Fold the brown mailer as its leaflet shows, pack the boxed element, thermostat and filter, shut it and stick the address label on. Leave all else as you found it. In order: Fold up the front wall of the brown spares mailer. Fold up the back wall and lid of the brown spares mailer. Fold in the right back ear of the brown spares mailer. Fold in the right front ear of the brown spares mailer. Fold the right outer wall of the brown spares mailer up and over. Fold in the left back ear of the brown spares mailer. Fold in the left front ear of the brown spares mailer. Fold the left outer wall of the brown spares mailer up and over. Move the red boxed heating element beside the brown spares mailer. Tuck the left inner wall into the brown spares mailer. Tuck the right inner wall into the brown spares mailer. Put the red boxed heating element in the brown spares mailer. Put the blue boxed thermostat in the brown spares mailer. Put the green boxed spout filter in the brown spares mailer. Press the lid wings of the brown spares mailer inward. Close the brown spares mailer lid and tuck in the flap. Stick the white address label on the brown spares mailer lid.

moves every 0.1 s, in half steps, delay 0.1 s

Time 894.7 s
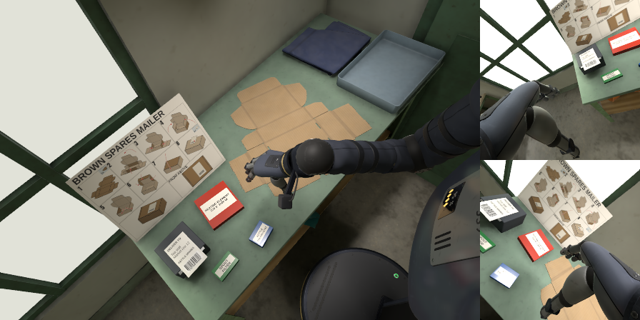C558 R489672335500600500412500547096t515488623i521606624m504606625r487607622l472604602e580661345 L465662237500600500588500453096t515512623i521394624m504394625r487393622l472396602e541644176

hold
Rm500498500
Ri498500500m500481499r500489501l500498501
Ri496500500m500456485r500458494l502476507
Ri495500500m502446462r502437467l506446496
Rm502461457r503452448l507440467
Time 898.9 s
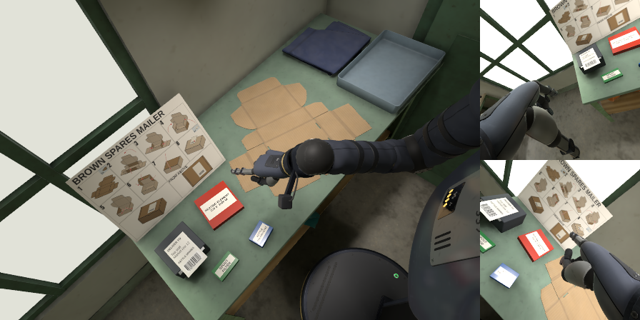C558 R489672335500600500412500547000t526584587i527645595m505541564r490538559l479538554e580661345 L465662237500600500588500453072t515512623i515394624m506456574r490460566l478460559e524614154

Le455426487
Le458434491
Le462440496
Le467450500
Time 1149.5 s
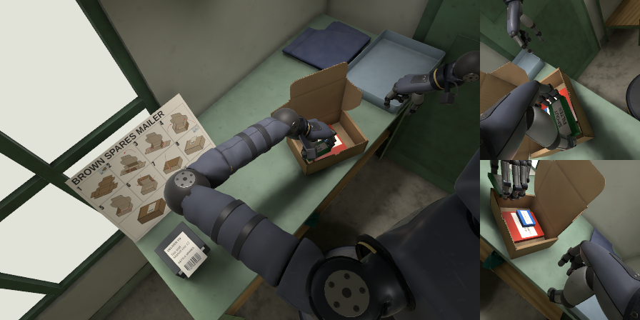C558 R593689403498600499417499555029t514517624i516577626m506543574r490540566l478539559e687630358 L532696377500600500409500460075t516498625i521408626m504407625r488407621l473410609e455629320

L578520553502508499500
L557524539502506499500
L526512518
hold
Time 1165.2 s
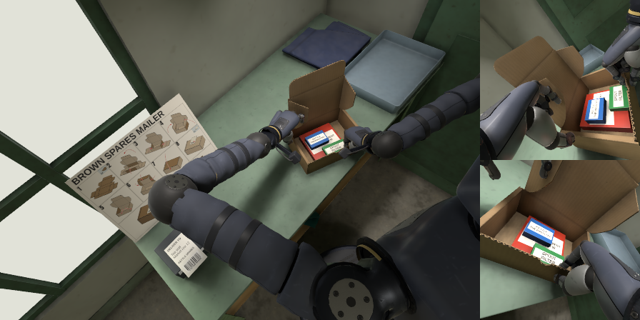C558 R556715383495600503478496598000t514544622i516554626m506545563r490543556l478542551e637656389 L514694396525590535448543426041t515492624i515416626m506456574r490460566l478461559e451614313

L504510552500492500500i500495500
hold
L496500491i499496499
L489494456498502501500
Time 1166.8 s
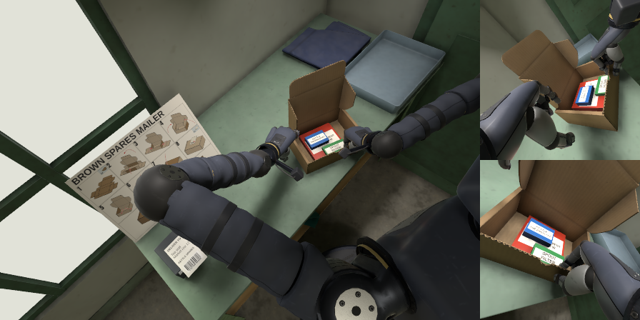C558 R556715383496600503478496598000t514544622i516554626m506545563r490543556l478542551e637656389 L507694378518594530452535420041t515492624i515415626m506456574r490460566l478461559e448603304

R506530498t501508497i502489497 L473508511494512502500t500514500i500486500
R506528498t500499500i500501500 L448512517492520506500t500519498i500481498
R506526498t500498500i500502500 L431516518492524509500t500514498
R506524498t500497500i499503500 L425518514492524509500e464614442
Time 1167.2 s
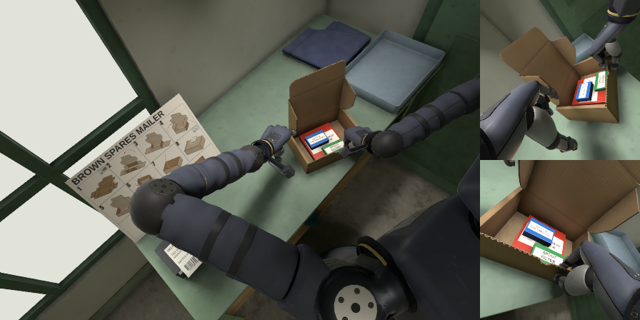C558 R556715383496600503478497598000t514541623i516555627m506546560r490543556l478542551e637656389 L500696380517595524442530424066t515508624i515397625m506456574r490460566l478461559e439619294

Rt500497500i499505500r500500501 L428516512490524507500e485578474
Rt501486501i499514499m500499506r500497503l500499501 L438512514490526507500
Rt501478501i499518499m500499513r500498506l501498505 L441516522490526507500
Rt501483501m500499513r500499504l500499504 L447520530492524506500
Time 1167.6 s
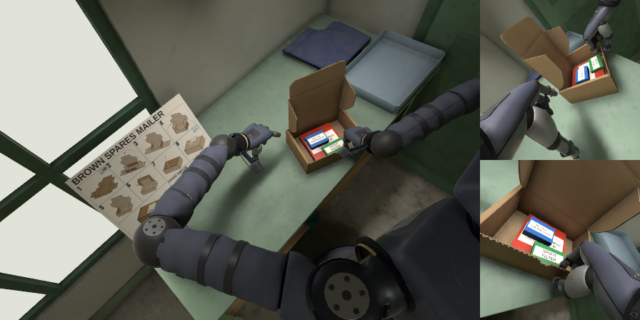C558 R556716383497600502478497598009t514532624i515565626m506545560r490541558l478541552e637656389 L485699382515598515428521434072t515512623i515394624m506456574r490460566l478461559e438631292

Rm500499514r500500503l500499503 L468526544495522504500
R504514499i500502500m500501518r500500502l501498503 L488532557498520501500
R504478502m499502518r500500502l501499503 L501534564498516501500
R502438506497500500500m499504516r500500502e503466510 L507534565498514501500e545526576
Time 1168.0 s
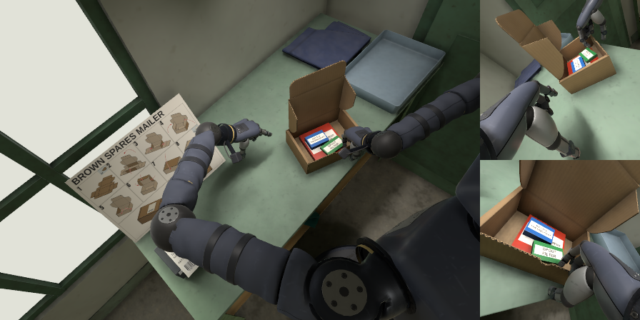C558 R556714383497600503478497598025t515519624i515575625m507542568r490540562l478539556e637656389 L479704390515598510418518445072t515512623i515394624m506456574r490460566l478461559e442637301

R497406510504496502500m499502506r500500502e501452514 L515532559501514502500
R493394508511492504500m500500498r500500502l500500501e498448514 L525528549501512502500
R489396508518488507500m500499495l500500501e500450513 L539524538e544534542
R485400514523484507500l500500501e502452509 L553524527e532528529
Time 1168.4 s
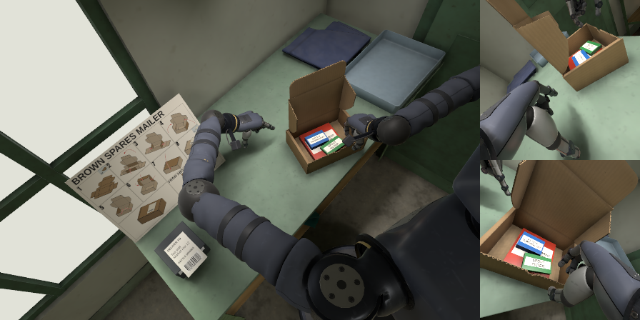C558 R556697385496600505476494597027t515518624i515575625m506545582r490540565l479539558e637648392 L483710403516598508413518454072t515512623i515394624m506456574r490460566l478461559e453643316

R484402515526482508500e503452508 L560522522e525516523
R484412515526482508500m500499498r500500501e506458505 L556518520e523512520
R492448509516488505500m500499498 L534512512e514504512
Rm500499498 Le505502506
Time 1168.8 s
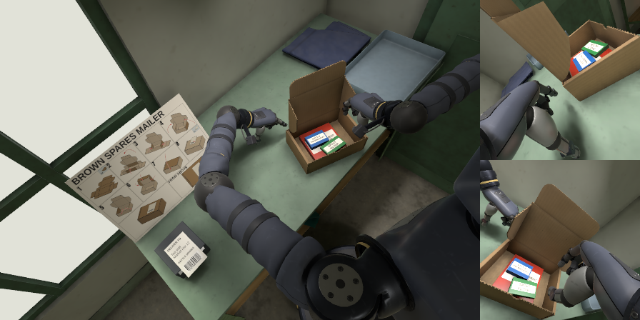C558 R552675389488596524464473589026t515518624i515575625m506544577r490540566l479539559e638637393 L495715408516598508413517454072t515512623i515394624m506456574r490460566l478461559e460648322

Rm500500498
hold
Rm500500499
Rm500500499
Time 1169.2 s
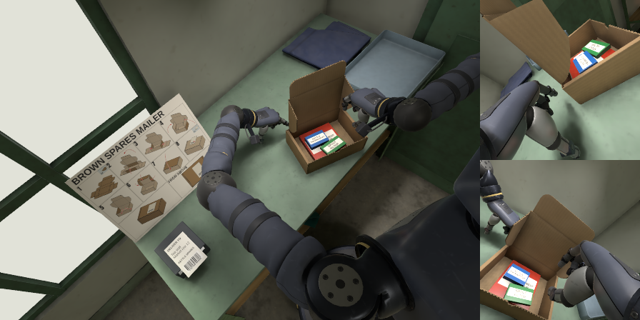C558 R552674389487596524463473589026t515518624i515575625m506543575r490540566l479539559e639637393 L496715408515598508413517454072t515512623i515394624m506456574r490460566l478461559e460648322

R500500497
R502500496
R500500497
hold
hold
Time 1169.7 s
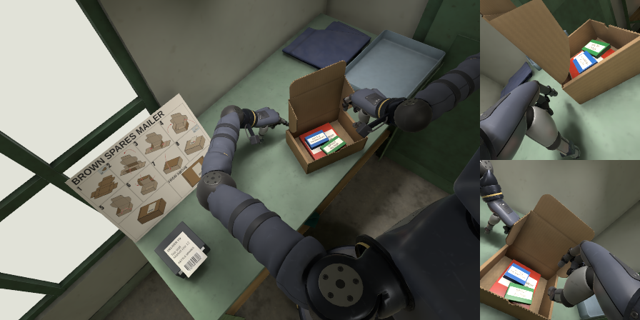C558 R552674388487596524463473589026t515518624i515575625m506543574r490540566l479539559e638637393 L496715408515598508413517454072t515512623i515394624m506456574r490460566l478461559e460648322

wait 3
Rt500499500i500501500m500500501
Rt500493501i501509501m500501511r500499505l500500501
Rt500482501i501518501m499510531r499501525l501498514
Rt500475500i505522500m498539546r496527549l499510538
Rt500478498i503519498m498559536r496561547l495542546
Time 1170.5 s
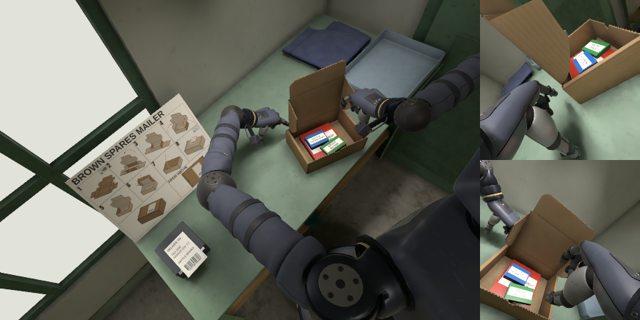C558 R552674388487596524463473589059t515501626i517594627m505556609r489543597l480537579e638637393 L496715408515598508413517454072t515512623i515394624m506456574r490460566l478461559e460648322

Ri504512498m499550516r498559526l492565525
Rm500523501r501533504l492552502
Rm500508499r501515498l499523494
Rl501507496
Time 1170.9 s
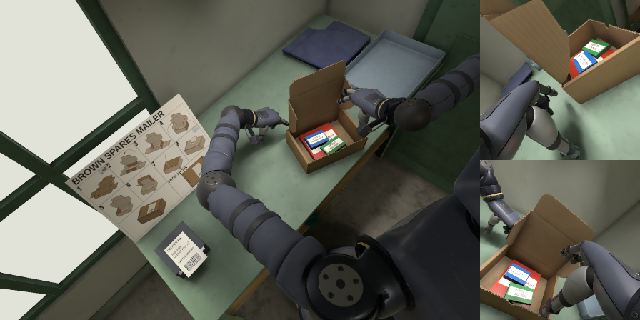C558 R552674388487596524463473589096t515489623i521604625m504604625r487600623l471600605e638637393 L496716408515598508413517454072t515512623i515394624m506456574r490460566l478461559e460648322

Rt501499500l501503498
hold
hold
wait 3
R500484503504490502500t500507501i500494500m500494500r500494500l500496502
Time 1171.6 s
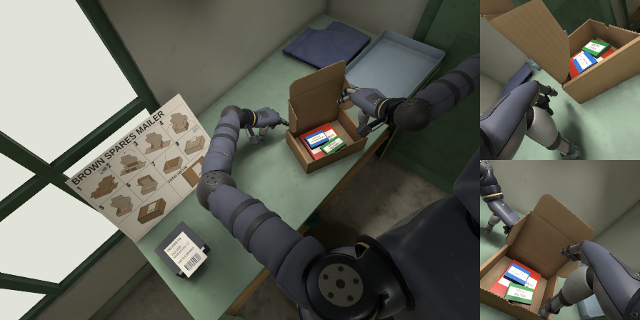C558 R552674388487596524463473589096t515488623i521604625m504606625r487607622l472604602e638637393 L496716408515598508413517454072t515512623i515394624m506456574r490460566l478461559e460648322

R498470507509478506500t500514501i500488500m500488500r500488500l500491505
R498464511510474507500t500514501i500488500m500488500r500489500
R498464511509474508500i500488500m500488500r500489500
R494462515508476511500i500487500m500488500r500489500l501492503
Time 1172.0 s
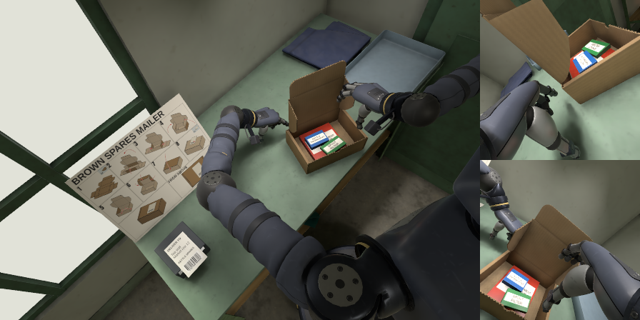C558 R551668390480594527452466581075t516502627i521591625m504594625r487595622l472596607e648634391 L496715408515598508413517454072t515512623i515394624m506456574r490460566l478461559e460648322

R488460517510476513500t499504498i500488500m500488500r500489500l501491502
R480458523508480517500t499510500i500488500m500488500r500489500l500490502
R472458529504488522500t500512500i500490500m500488500r500488500l500487500e523490490
R465462534499496526500t500511500i500495500m500490500r500488500l500488500
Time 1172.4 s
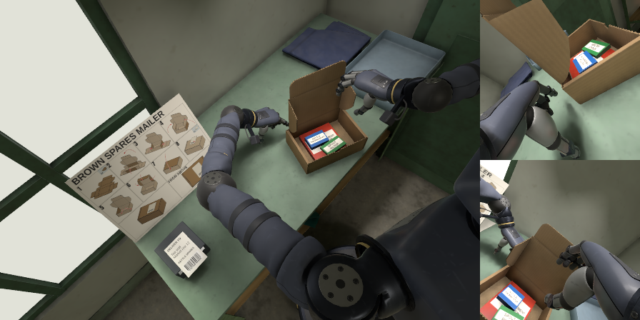C558 R547660394466590529444456570051t515510625i521575625m504578625r487580622l472585609e656632387 L496715408515598508413517454072t515512623i515394624m506456574r490460566l478461559e460648322

R459468536496504528500t500510500i500497500m500495500r500495500l500491500
R457474535493510528500t500502500i500497500m500499500r500496500
R457478533492512526500t501516497i500489498m500495499l500498500
R457480535494512525500t500502500i500499500m500499500
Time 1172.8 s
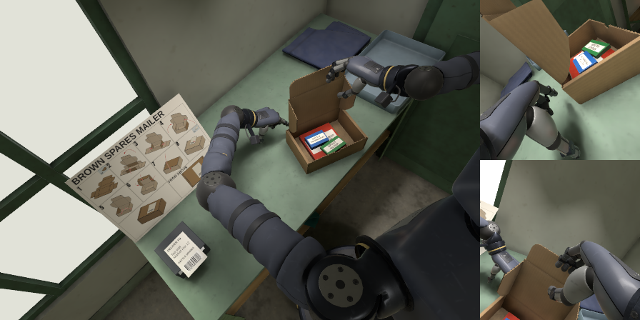C558 R538653402450582528456449574035t515520624i521569625m504571625r487571622l472573609e651634389 L496715408515598508413517454072t515512623i515394624m506456574r490460566l478461559e460648322

R457484540495510524500t501514497i500495499m500496499
R464498548495506516500t499497501i500505501m500502500
R472512552498504507500e479508506
R484512535500502503500i500505501m500502501
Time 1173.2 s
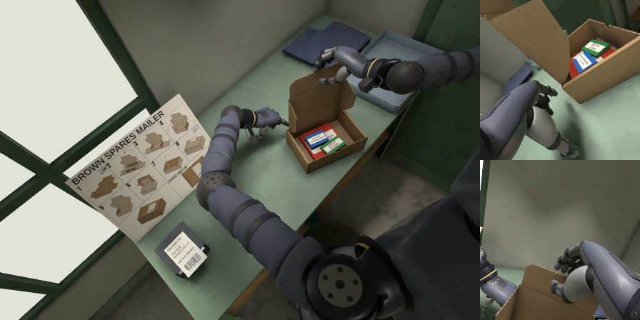C558 R530650410441576527467446578021t516530623i521565625m504568625r487570622l472573609e646638391 L496716408515598508413517454072t515512623i515394624m506456574r490460566l478461559e460648322

hold
Rt500499500
hold
hold
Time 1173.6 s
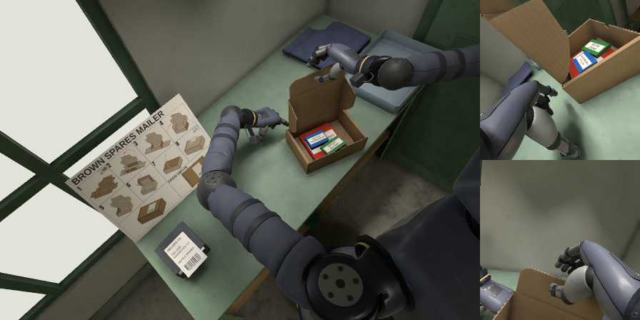C558 R528652414440575528469446578031t515524624i521570626m504570625r487570622l472573609e645638391 L496716408515598508413517454072t515512623i515394624m506456574r490460566l478461559e460648322

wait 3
R500498500
hold
hold
R499500498
hold
hold
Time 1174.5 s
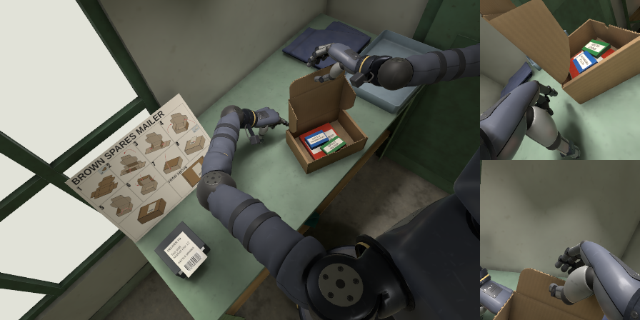C558 R528652414440575528469446578031t515524624i521570626m504570625r487570622l472573609e644638391 L496716408515598508413517454072t515512623i515394624m506456574r490460566l478461559e460648322

R500500500
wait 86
R500518500507500502500
R502534499512502506500
R502544496512502506500
R502538496511500504500
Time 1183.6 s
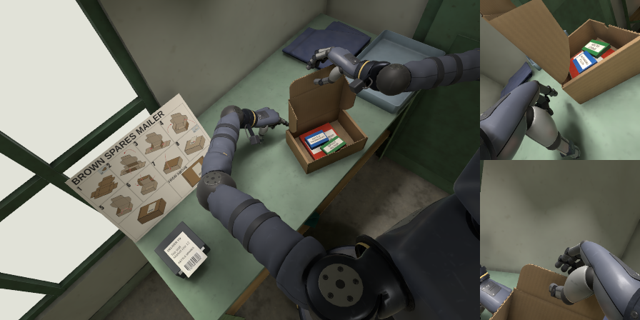C558 R528655414439573531470442576031t515524624i521570626m504570625r487570622l472573609e645642391 L496716408515598508413517454072t515512623i515394624m506456574r490460566l478461559e460648322

R501524494507498502500
R500508497504500502500
hold
R500500500500500500500
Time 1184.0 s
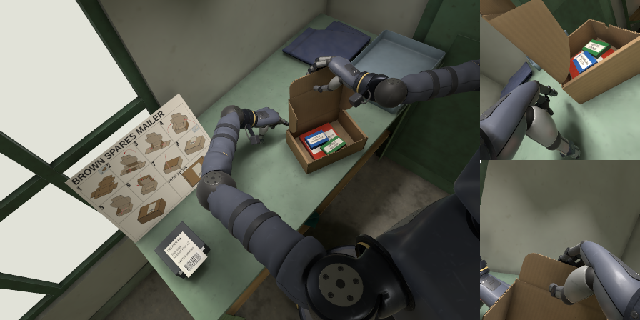C558 R528660414438570535471438573031t515524624i521570626m504570625r487570622l472573609e645647390 L496716408515598508413517454072t515512623i515394624m506456574r490460566l478461559e460648322

hold
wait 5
Rt500504500i500495500m500495500r500495500l500496500
Ri500494500r500494500l500495500
Rt500504500i500494500m500494500r500494500l500495500
